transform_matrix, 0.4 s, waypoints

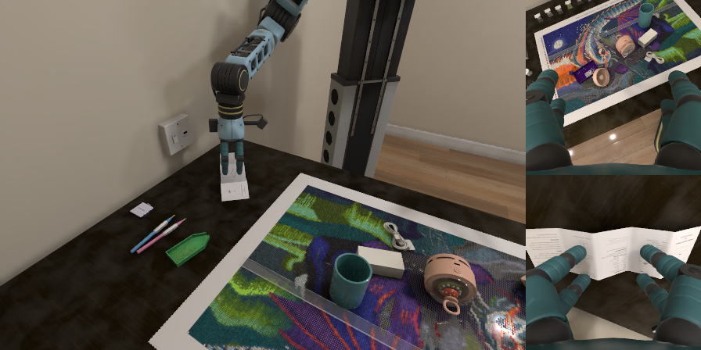R 161 -521 40, 2 -7 -100, 100 -7 3, 56, tips 19 -36 131, 19 36 131, -19 36 131, -19 -36 131. L 509 33 305, 36 -65 -67, -92 -37 -13, 112, tips 19 66 131, 19 -66 131, -19 -66 131, -19 66 131. Camera 795 -571 444, -80 17 -58, 22 98 -1
right matrix: 0.075 0.997 0.023 0.161 0.995 -0.073 -0.067 -0.521 -0.065 0.028 -0.997 0.040; gripper: 0.056; thumb: 0.019 -0.036 0.131; index: 0.019 0.036 0.131; middle: -0.019 0.036 0.131; ring: -0.019 -0.036 0.131
left matrix: 0.164 -0.920 0.356 0.509 -0.662 -0.370 -0.651 0.033 0.731 -0.129 -0.670 0.305; gripper: 0.112; thumb: 0.019 0.066 0.131; index: 0.019 -0.066 0.131; middle: -0.019 -0.066 0.131; ring: -0.019 0.066 0.131

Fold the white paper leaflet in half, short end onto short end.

right matrix: 0.073 0.997 0.004 0.163 0.997 -0.073 -0.001 -0.521 -0.001 0.004 -1.000 0.012
left matrix: 0.163 -0.920 0.356 0.509 -0.662 -0.370 -0.652 0.033 0.732 -0.129 -0.669 0.305
